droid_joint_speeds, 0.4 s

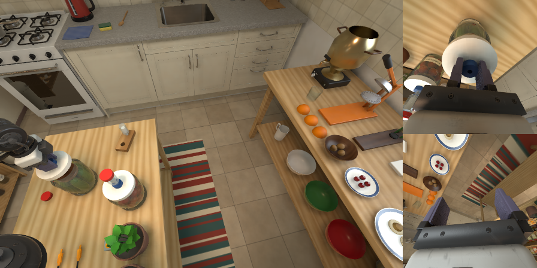R joints 93 55 -76 71 88 -103 107, 598 -459 428, 4 4 -100, -100 0 -4, 94. L joints 38 122 -86 118 -85 43 146, 149 622 218, -1 1 -100, 49 87 0, 29. Torso joints 479. Base. Camera 220 38 776, 47 30 -83, 54 -84 0

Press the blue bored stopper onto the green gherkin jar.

[0.00, 0.00, 0.00, 0.00, 0.00, 0.00, 0.00, 0.00, -0.08, -0.10, 0.03, -0.02, -0.14, 0.04, 0.16, 1.00, 0.000, 0.000, 0.000, 0.000]
